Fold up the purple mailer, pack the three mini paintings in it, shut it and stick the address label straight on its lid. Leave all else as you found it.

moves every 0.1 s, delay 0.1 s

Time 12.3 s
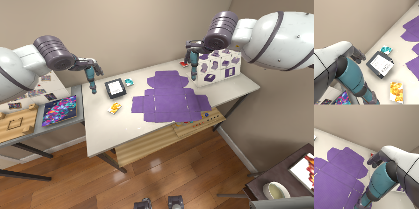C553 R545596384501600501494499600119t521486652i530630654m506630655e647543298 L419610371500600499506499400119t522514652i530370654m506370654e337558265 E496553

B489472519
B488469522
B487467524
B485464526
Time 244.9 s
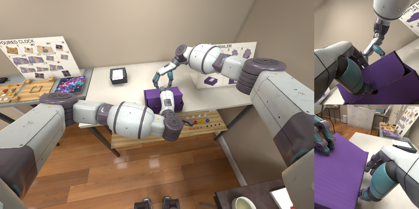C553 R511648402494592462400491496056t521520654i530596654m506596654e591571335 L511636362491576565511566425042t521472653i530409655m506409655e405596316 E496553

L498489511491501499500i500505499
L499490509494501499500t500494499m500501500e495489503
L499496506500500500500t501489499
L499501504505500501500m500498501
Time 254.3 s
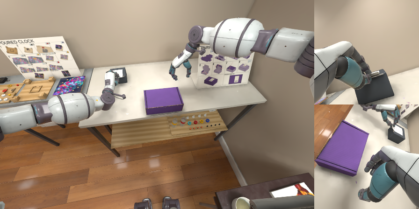C553 R540628406527596499404527504056t522519653i530596655m506596654e619544325 L426644420504556583521580445000t522451652i530435654m505431654e359583288 E496553

hold
hold
L501495495
L502488491
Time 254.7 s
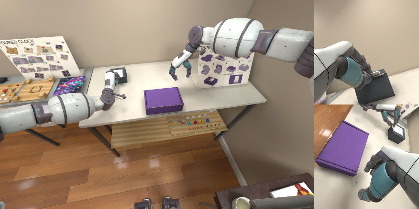C553 R540628406527596499404527504056t522519653i530596655m506596654e619544325 L426644421504556583521581445000t522450652i533436654m506431654e359583288 E496553

L503481488
L503477487e490488493
L503473485e488485492
L505471483t502482493i496513494m500508496e487485491
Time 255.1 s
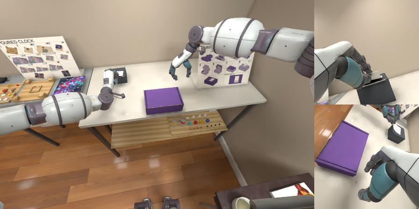C553 R540627406527596499404527504056t522519653i530596655m506596654e619544325 L427637416504556583521580444000t522449652i533437654m506432654e355580285 E496553

L508473483t502483493m500507496e489488491
L513476483t503480492i497515493m500508496e494492495
L525481481501501500500t505477491i499517493m501509496e500498501
L538488479502501500500t505476490i500518492m501509496e507505508
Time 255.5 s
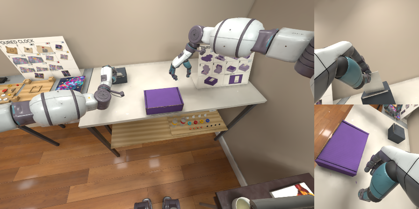C553 R540627406527596499404527504056t522519653i530596655m506596654e619544325 L431625409504556583522580444000t521450652i529436654m505432653e351574281 E496553

L547494479502501500500e514511514
L551496480502501501500m501509495e519515517
L554500479502501501500e523518520
L553499479503501500500t501478491i491513494e525519521
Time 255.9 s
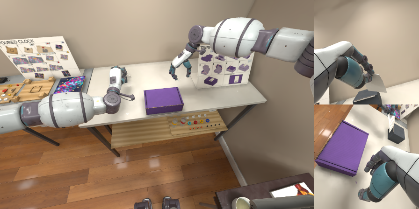C553 R540627406527596499404527504056t522519653i530596655m506596654e619544325 L449622399505554584520582446000t524450652i538440653m506433654e356578286 E496553

L553498479503501500500t501480492i491512494m500508496e527518521
L553499479502501500500t501483493i493511494e529519521
L554499479502501500500t504485495i499511495e532520521
L553499479502501501500i500510495m501508496e534520520
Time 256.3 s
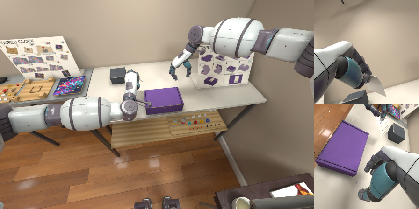C553 R540627406527596499404527504056t522519653i530596655m506596654e619544325 L472621390507551586519584449000t520449651i529437654m505432654e367586295 E496553

L553498479503501501500e536520519
L553499479502502500500i499511495m501505497e539520519
L553499479502502500500e541520518
L551499479502501500500e542519516
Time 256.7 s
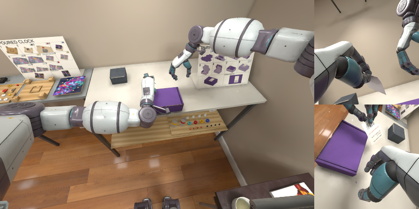C553 R540628406527596499404527504056t522519653i530596655m506596654e619544325 L495620381508548587518585451000t521448652i530436654m505434653e383595304 E496553

L542504482502501501500e537517511
R499501499 L531511486e529515506
R492501495 L517518492t505485494i498513494m501506497e517514500
R484500492 L506522495t505486494e509512496
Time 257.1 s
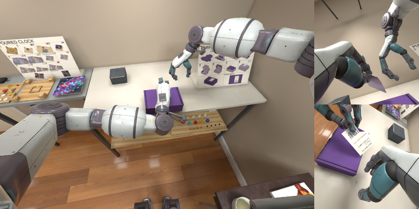C553 R540628406527596499404527504056t522519653i530596655m506596654e618544325 L511621374509546588516587453000t521448652i531437654m506434653e398602309 E496553

R480501491 L500522495t505485494e503510495
R479502490 L500517494t505486495i499512495e503508496
R480501490 L501515493e503507496
R481501490 L502515493e503507495
